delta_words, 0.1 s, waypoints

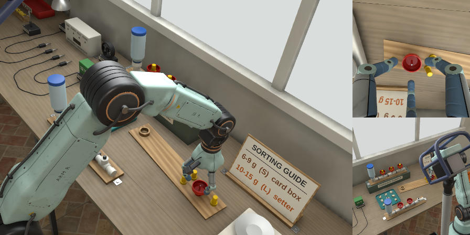R 186 854 722, 1 100 0, -29 0 96, 66, tips 0 -41 147, 36 21 147, -36 20 147. Base. Camera 927, 8 64 76, 99 -12 0

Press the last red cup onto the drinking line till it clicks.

R down 28 tipaway 0 close 12t500506500i496497500m505497500 B500500500
